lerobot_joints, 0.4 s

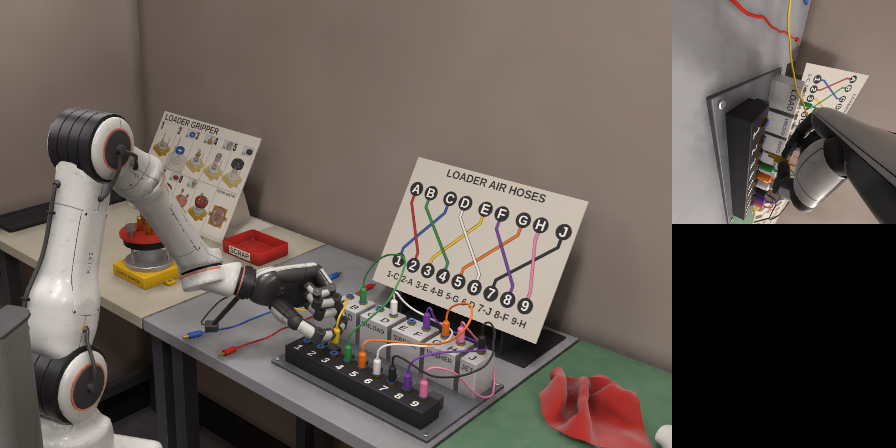R joints 13 13 132 -123 67 50, 478 -344 94, -33 -85 -40, 93 -36 0, 0, tips 24 54 154, 26 81 156, 9 65 89, -14 61 79, -31 59 72. Torso joints 467. Base. Camera -938 -658 890, 91 21 -36, 23 -97 2
{"j1.pos": 12.7, "j2.pos": 12.8, "j3.pos": 132.0, "j4.pos": -123.0, "j5.pos": 67.3, "j6.pos": 50.1, "grip.pos": 0, "thumb_x.pos": 24.2, "thumb_y.pos": 54.2, "thumb_z.pos": 153.8, "index_x.pos": 25.8, "index_y.pos": 80.8, "index_z.pos": 155.9, "middle_x.pos": 9.3, "middle_y.pos": 64.5, "middle_z.pos": 89.0, "ring_x.pos": -14.3, "ring_y.pos": 61.0, "ring_z.pos": 78.9, "little_x.pos": -31.2, "little_y.pos": 59.3, "little_z.pos": 72.1, "t1.pos": 466.5, "forward.pos": 0.0, "left.pos": 0.0, "turn_left.pos": 0.0}

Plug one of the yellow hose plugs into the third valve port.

{"j1.pos": 12.6, "j2.pos": 13.3, "j3.pos": 132.5, "j4.pos": -123.8, "j5.pos": 67.6, "j6.pos": 51.2, "grip.pos": 0, "thumb_x.pos": 27.3, "thumb_y.pos": 65.5, "thumb_z.pos": 148.4, "index_x.pos": 27.8, "index_y.pos": 70.6, "index_z.pos": 151.0, "middle_x.pos": 9.3, "middle_y.pos": 64.6, "middle_z.pos": 87.1, "ring_x.pos": -15.2, "ring_y.pos": 62.4, "ring_z.pos": 77.9, "little_x.pos": -31.2, "little_y.pos": 60.3, "little_z.pos": 70.7, "t1.pos": 466.5, "forward.pos": 0.0, "left.pos": 0.0, "turn_left.pos": 0.0}
